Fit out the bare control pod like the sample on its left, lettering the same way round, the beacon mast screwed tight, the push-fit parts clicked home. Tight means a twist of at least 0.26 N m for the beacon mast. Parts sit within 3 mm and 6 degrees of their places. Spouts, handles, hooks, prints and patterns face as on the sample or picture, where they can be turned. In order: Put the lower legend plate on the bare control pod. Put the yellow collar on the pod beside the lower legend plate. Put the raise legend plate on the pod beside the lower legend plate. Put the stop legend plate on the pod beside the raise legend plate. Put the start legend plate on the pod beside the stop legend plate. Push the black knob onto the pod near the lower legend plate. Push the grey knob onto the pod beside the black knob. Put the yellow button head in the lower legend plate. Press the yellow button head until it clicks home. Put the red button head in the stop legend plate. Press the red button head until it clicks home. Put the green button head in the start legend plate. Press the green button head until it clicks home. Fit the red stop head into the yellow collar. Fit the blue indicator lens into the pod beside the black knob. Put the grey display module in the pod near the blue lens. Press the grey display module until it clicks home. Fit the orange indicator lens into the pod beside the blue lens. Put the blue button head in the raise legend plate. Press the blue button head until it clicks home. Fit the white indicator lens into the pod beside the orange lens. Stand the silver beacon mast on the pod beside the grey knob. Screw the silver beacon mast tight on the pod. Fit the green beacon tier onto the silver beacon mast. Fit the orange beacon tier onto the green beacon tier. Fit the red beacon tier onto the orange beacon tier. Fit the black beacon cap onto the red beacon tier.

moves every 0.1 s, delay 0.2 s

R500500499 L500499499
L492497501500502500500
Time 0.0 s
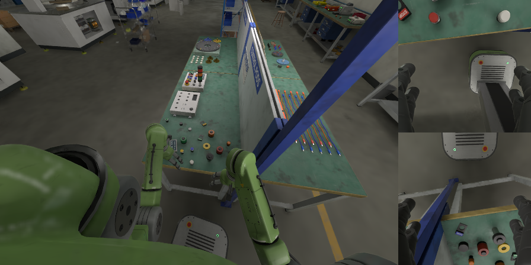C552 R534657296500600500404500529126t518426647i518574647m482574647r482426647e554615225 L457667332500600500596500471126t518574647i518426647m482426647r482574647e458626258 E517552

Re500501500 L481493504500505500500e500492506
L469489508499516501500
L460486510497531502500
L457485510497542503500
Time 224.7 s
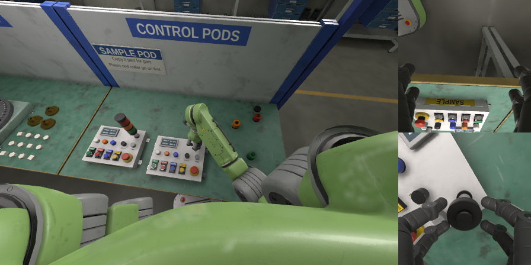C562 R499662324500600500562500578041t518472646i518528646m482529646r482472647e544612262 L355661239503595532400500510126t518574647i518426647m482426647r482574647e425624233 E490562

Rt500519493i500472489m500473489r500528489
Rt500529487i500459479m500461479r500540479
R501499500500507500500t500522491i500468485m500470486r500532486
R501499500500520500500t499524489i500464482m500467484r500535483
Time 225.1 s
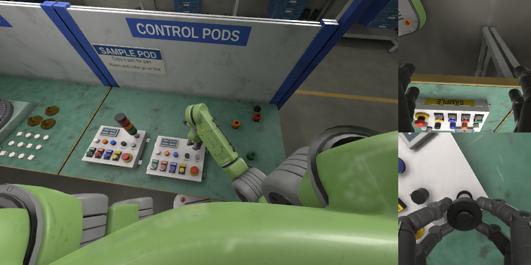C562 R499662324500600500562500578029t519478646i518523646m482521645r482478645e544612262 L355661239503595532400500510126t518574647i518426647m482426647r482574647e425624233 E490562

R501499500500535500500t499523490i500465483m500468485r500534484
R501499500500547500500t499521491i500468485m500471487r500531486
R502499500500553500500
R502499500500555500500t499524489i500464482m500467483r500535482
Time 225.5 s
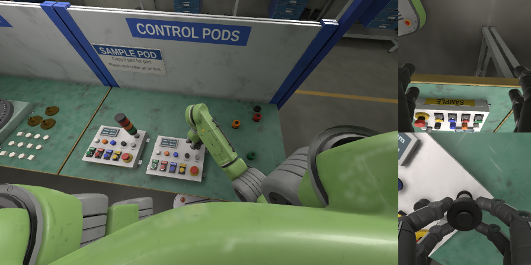C562 R499662324500600500585500552028t519478645i518522645m482520645r482479645e544613263 L355661239503595532400500510126t518574647i518426647m482426647r482574647e425624233 E490562

R502499500500556500500t499527487i500460478m500463480r500539479
R502499500500556500500t499530485i500457475m500459476r500543475
R502499500500556500500m500460476
R502498500500556500500
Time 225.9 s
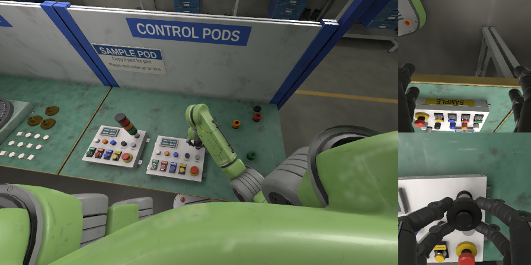C562 R500662324500600500597500476027t519478645i518522645m482520645r482479645e544618263 L355661239503595532400500510126t518574647i518426647m482426647r482574647e425624233 E490562

R502498500500556500500
R502498500500555500500e499502502
R502498500500555500500
R502498500500556500500e499498501
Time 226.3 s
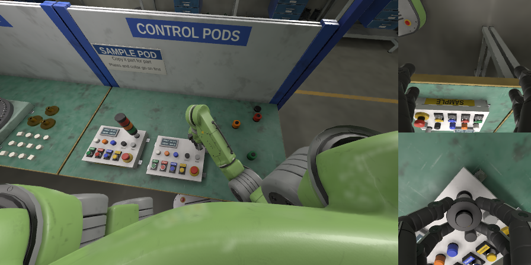C562 R500662324499600500551500414027t519479645i518521645m482520645r482479645e543622264 L355661239503595532400500510126t518574647i518426647m482426647r482574647e425624233 E490562

R502498500500556500500
R502498500499556500500e499498501 Le499501500
R503498500500556500500
R503498500500556500500
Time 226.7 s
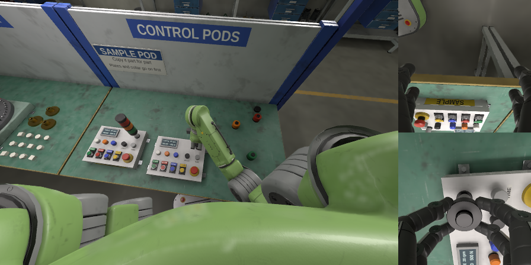C562 R499663324500600500474500403027t519479645i518522645m482520645r482479645e543624264 L355662239503595532400500510126t518574647i518426647m482426647r482574647e425625233 E490562

R503498499500556500500
R503498499500556500500
R502498499500555500500
R502498499500555500500
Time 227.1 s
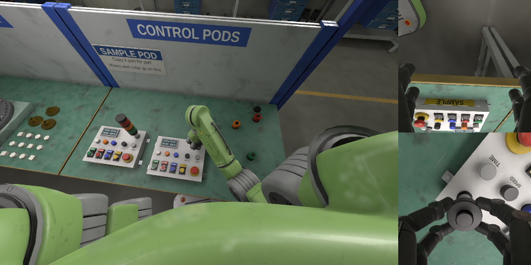C562 R500664324500600500413500452027t519479645i518522645m482520645r482479645e543626265 L355662239503595532400500510126t518574647i518426647m482426647r482574647e426625233 E490562

R502498499500556500500
R502498499500556500500
R502498499500556500500
R502498499500556501500
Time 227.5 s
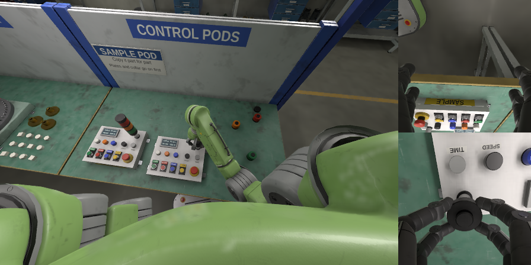C562 R499664324500600500404500529027t519479645i518522645m482520645r482479645e542629265 L355662239503595532400500510126t518574647i518426647m482426647r482574647e425625233 E490562

R502498499500556501500
R502498499500555500500
R502498499500555500500
R502498499500556500500
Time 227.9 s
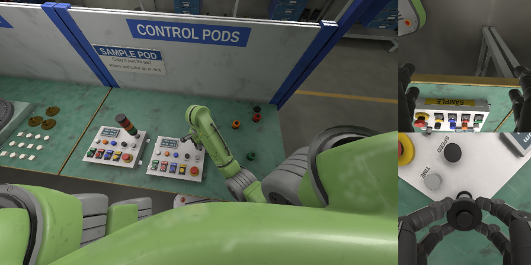C562 R499664324500600500454500589027t519479645i518522645m482520645r482479645e542629266 L355662239503595532400500510126t518574647i518426647m482426647r482574647e425625233 E490562

R501498499500544500500
R501498499500523500500
Rt499527487i501460477m501463479r501539478
Rt499521491i501468484m501471486r501532485
